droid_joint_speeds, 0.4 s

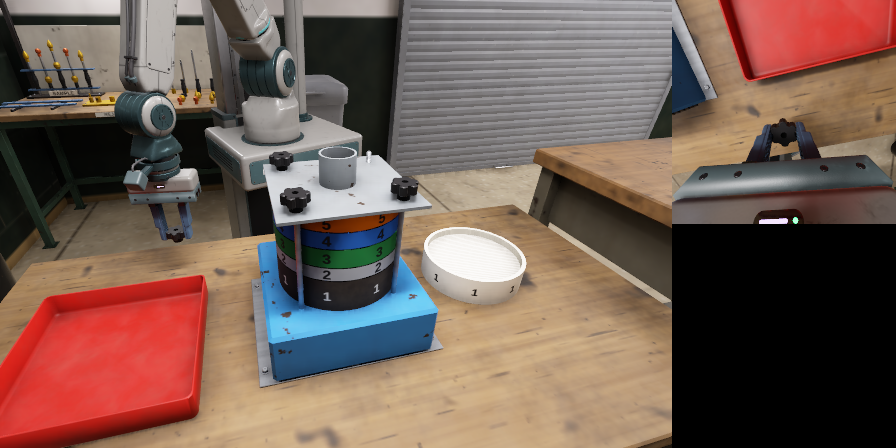R joints 52 33 -4 129 7 18 -34, 277 -312 99, 0 0 -100, -46 -89 0, 33. Torso joints 544. Base. Camera 943 -386 461, -72 48 -50, 55 83 1

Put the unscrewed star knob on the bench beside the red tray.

[0.03, 0.47, 0.00, -0.07, 0.48, -0.40, 0.55, 0.79, 0.000, 0.000, 0.000, 0.000]
